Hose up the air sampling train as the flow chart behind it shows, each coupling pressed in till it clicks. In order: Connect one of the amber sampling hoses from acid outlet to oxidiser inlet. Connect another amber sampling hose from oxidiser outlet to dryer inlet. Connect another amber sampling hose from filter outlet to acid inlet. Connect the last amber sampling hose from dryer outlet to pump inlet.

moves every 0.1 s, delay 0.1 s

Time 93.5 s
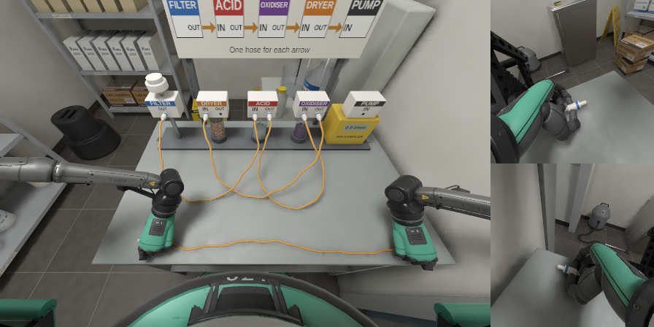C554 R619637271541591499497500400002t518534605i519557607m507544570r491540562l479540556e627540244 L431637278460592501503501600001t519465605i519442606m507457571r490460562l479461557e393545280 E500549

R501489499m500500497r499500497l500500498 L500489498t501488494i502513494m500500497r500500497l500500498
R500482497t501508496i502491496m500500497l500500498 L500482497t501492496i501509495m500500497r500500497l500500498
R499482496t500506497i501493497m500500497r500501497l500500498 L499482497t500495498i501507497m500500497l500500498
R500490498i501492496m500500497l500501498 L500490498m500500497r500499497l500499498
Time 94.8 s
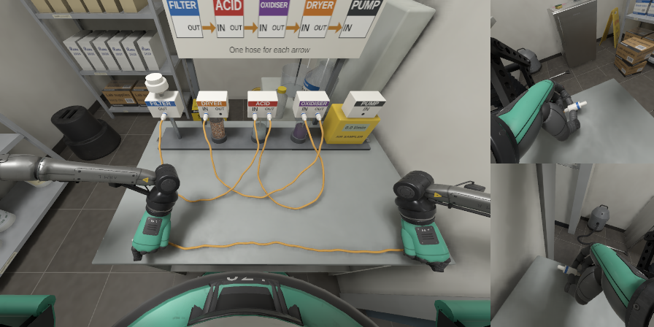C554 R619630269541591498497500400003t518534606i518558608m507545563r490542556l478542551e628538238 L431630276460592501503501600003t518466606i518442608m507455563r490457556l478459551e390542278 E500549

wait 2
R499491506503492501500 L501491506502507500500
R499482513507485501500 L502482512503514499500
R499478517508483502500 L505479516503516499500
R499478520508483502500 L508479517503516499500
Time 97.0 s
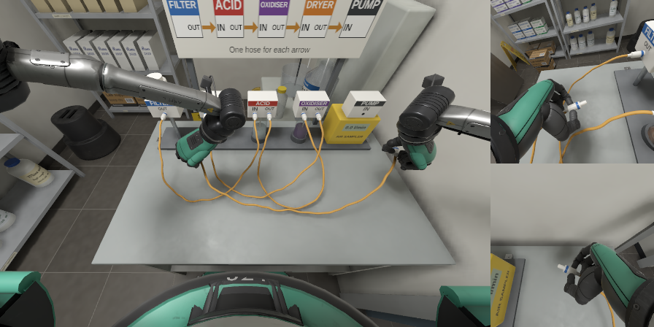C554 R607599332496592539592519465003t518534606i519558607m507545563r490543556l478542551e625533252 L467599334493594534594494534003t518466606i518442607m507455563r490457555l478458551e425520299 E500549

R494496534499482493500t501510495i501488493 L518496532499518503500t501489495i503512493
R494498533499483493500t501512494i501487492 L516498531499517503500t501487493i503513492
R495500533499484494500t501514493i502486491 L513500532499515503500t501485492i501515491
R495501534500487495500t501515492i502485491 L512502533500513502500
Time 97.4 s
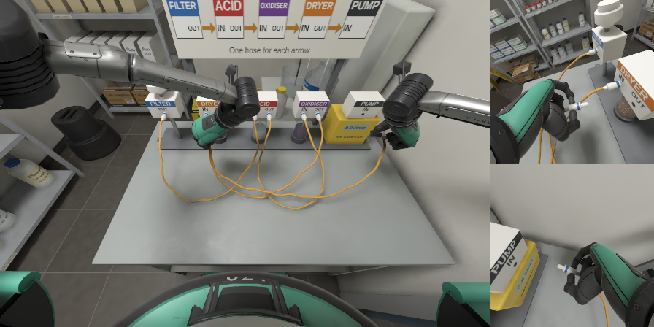C554 R604597347495594535599510489002t518534606i520558607m507545563r490543556l478542551e621533261 L475598348498595532600499510002t517466606i521443607m507455563r490457555l478458551e434520301 E500549

R496503532501493497500 L509503532501508501500t502484492i502515491e513512504
R498505528e487498522 L505505528t503484492e511513503
R499504517 L501505517
hold
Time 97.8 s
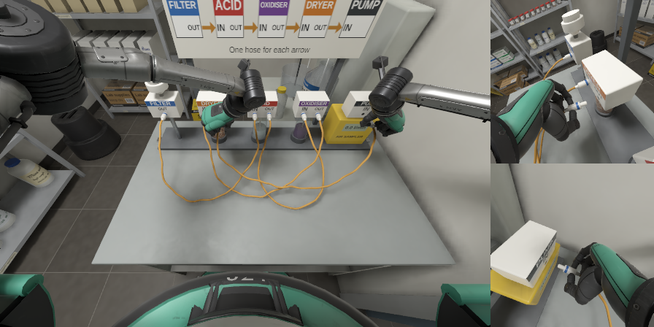C554 R603599360495594535600506499002t518534606i519557607m507545563r490543556l478542551e616532269 L479599360499595532600501500002t518466606i519443607m507455563r490457555l478458551e439524302 E500549

R500500499500500500500 Lt502486493i502513492
Rt501510495i502489494r500501499 Lt501491496i501509496m500500499
Rt501505498i501493497m500501499 Lt501493497i501507497
hold
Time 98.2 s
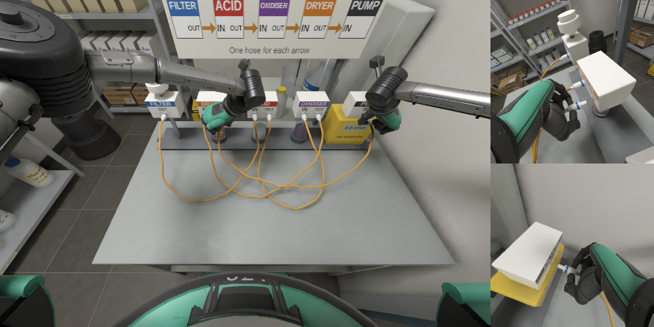C554 R603599361495594535600506499002t518534606i519557607m507545563r490543556l478542551e616532270 L479599361499595533600501500003t518466606i519442607m507455563r490457555l478458551e439524303 E500549

Ri500493496
Rt500506497 L500499500
R501500500
hold
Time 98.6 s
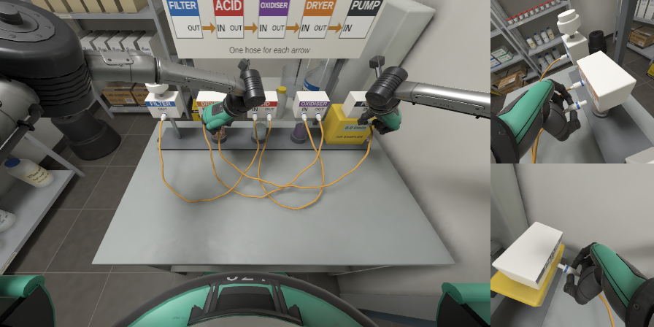C554 R603599361495594535600506499004t519533607i518558608m507546562r490543556l478542551e616532270 L479599361499594533600500500003t519466606i519442608m507455562r490457555l478458551e439524302 E500549

R500500500
hold
hold
hold
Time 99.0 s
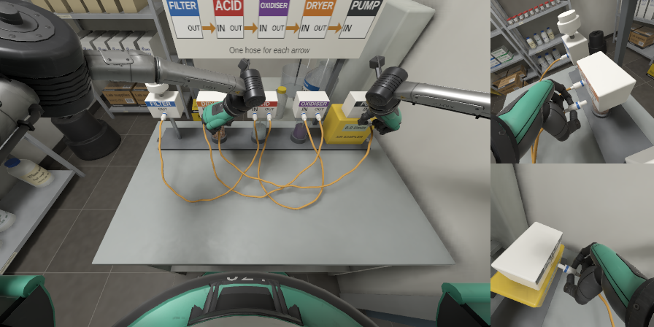C554 R604599361495594535600506498004t519533606i518558607m507546562r490543556l478542551e616532270 L479599361500594533600500500003t519466606i519442608m507455562r490457555l478458551e439524302 E500549

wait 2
R499499501499496500500 L500499502497500500500
R499499503497493500500 L501499504495500500500
R499500506 L501499506
R499500507 L500499507
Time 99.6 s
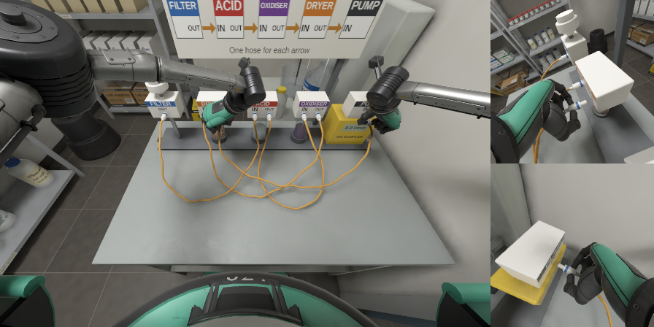C554 R603599361494594533600506504004t519533606i518558607m507546562r490543556l478542551e616532270 L479599362499596529600500500003t519466606i519442608m507455562r490457555l478458551e440525303 E500549

L500499505
R500499501
L500500500
hold
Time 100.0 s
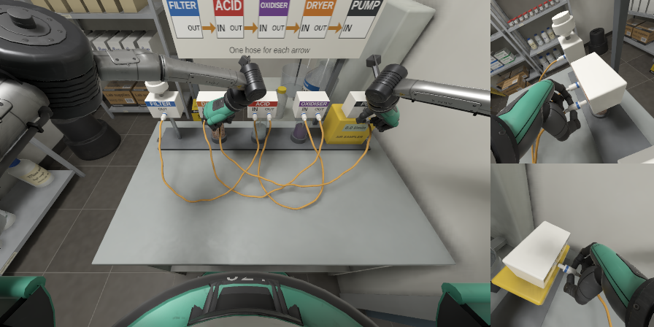C554 R603599363493595532600506504004t519533606i518558607m507546562r490543556l478542551e615532271 L479599364499596528600500500003t519466606i519442608m507455562r490457555l478458551e441525302 E500549

hold
hold
hold
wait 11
R500499501499499500500 L500499501499501500500
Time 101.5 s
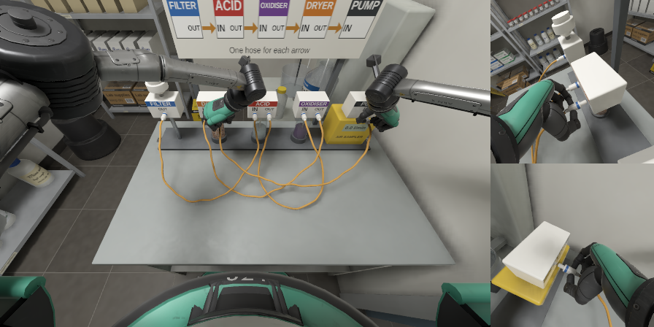C554 R603599363493594532600506504004t519533606i518558607m507546562r490543556l478542551e615532271 L479599364499596529600500500003t519466606i519442608m507455562r490457555l478458551e441525303 E500549

R501499503 L499499503
R501500504 L499500503
R500500503500499500500t499506496m500500501 L500500503
R499500503 L500500503
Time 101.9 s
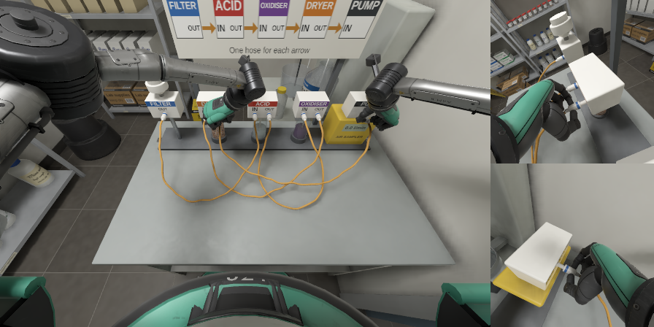C554 R603599364493595531600506505004t519533606i518558607m507546562r490543556l478542551e615532272 L479599365500596528600500499003t519466606i519442608m507455562r490457555l478458551e441525303 E500549

R500499503
L500500502t502492496i501508495
Rt500507497i502492496 Lt502492497i501508496
Rt500508496i502490495
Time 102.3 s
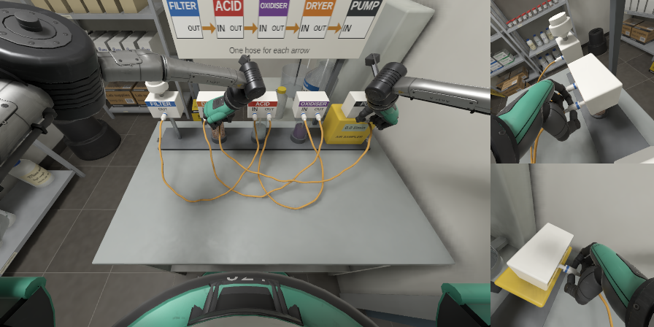C554 R603599365493595531600506506003t518534606i519558607m507546563r490543556l478542551e614532273 L479599366500596528600500499003t519466606i519442608m507455562r490457555l478458551e442526303 E500549

Rt500510495i502489494 Lt501490496i501510495
R499500501t501512494i502487493 Lt502488494i502511493
R499500502t501516491i503484490 L499499502t502484492i503514491m500500501
R498500506t502517490i504483489 L499499506t503479488i504519487
